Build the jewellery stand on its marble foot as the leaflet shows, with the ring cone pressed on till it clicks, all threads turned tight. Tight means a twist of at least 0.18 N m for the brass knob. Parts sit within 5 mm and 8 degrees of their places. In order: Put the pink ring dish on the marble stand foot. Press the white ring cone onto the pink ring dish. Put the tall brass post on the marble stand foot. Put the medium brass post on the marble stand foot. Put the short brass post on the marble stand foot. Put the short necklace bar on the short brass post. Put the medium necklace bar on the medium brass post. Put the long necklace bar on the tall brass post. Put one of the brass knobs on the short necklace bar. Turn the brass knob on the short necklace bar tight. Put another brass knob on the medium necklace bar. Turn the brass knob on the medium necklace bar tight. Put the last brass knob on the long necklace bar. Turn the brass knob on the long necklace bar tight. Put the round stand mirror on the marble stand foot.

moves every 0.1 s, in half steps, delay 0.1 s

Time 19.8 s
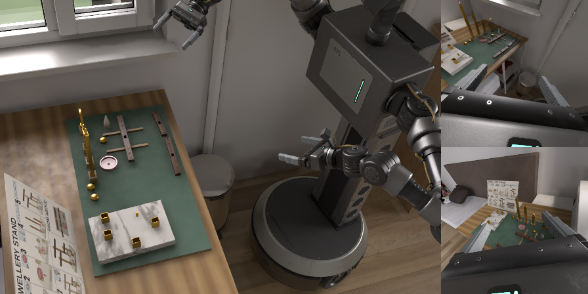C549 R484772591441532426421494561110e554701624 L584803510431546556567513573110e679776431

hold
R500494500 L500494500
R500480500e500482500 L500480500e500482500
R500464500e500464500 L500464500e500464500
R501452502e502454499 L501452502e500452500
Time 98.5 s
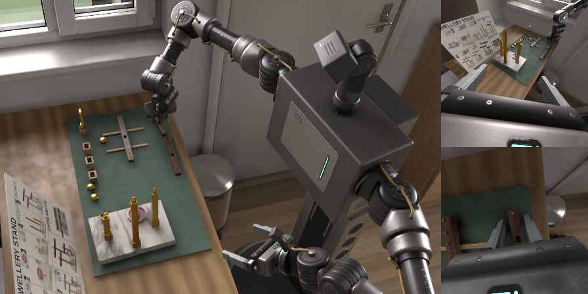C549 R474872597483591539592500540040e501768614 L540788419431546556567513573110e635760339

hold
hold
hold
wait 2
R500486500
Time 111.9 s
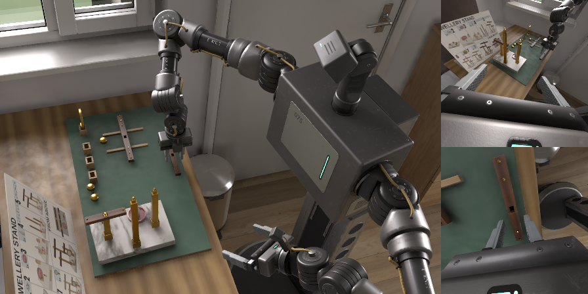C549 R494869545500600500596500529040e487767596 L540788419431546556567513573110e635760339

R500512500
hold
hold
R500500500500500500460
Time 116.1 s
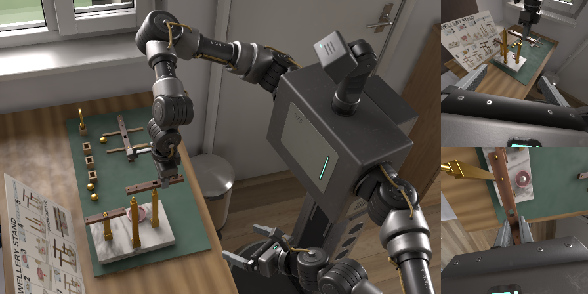C549 R489813477500600500464500593019e481724535 L540788419431546556567513573110e635761339

hold
hold
hold
R498504501
R498510501
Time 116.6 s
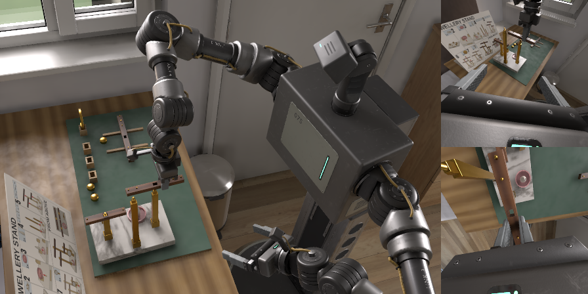C549 R489814477500600500464500593019e481724535 L540788419431546556567513573110e635760339

R498520501
R500524500
R500522500
R500516500498500501500
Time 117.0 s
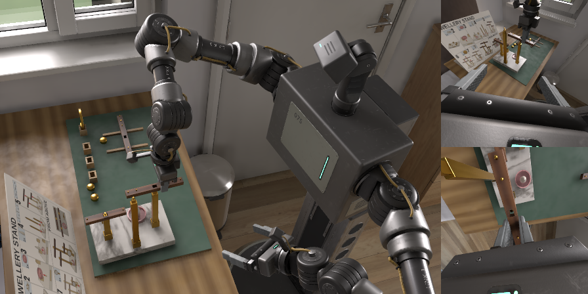C549 R488817477500600500464500593019e480727534 L540788419431546556567513573110e635761339

R500510500
hold
hold
hold
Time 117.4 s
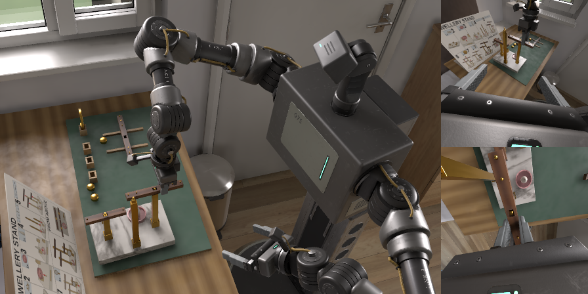C549 R488820477500600499464500593019e479728534 L540788419431546556567513573110e635760339

R500508500
R500516500
R500514500
hold
R501502502
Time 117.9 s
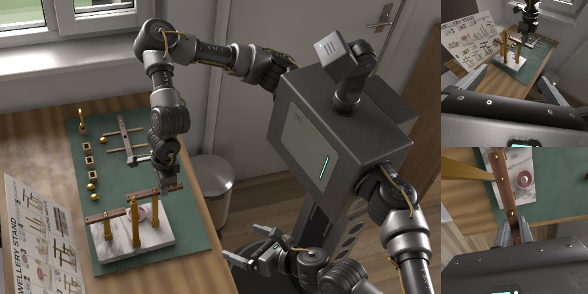C549 R488822477499600499464500593019e479730533 L540788419431546556567513573110e635760339

hold
hold
hold
R500500500499500498513
hold
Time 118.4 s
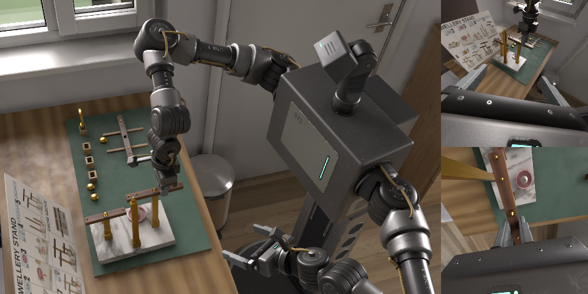C549 R488822477499600499464500593019e479730534 L540788419431546556567513573110e635761339

hold
hold
R500500500
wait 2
R500490500
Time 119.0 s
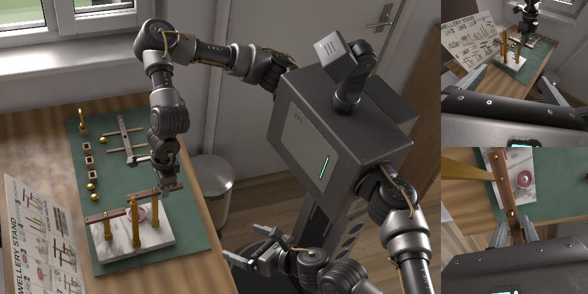C549 R488822477500600499464501593032e479730534 L540788419431546556567513573110e635761339

R501478502
R501462502
R501454502503502501500
R500460513504512503500e513466507
